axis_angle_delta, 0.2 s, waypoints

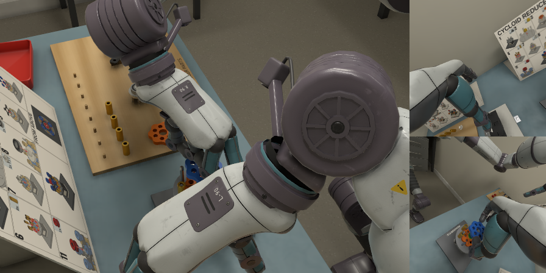R 626 42 929, -1 1 -100, -40 92 2, 29, tips 25 24 134, 25 92 136, 9 55 79. L 734 276 1047, 0 0 -100, -100 0 0, 119, tips 22 14 152, 30 -130 154, 6 -130 154. Camera 824 529 1538, -27 -65 -72, -93 37 1

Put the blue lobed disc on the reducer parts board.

right position: 0.5 -2.3 0.1; rotation: 0.00 0.00 -1.00 0.5; gripper: 1.4; thumb: 0.0 0.7 -0.2; index: 0.1 -0.8 -0.2; middle: 0.0 0.0 0.0
left position: 0.0 0.0 0.0
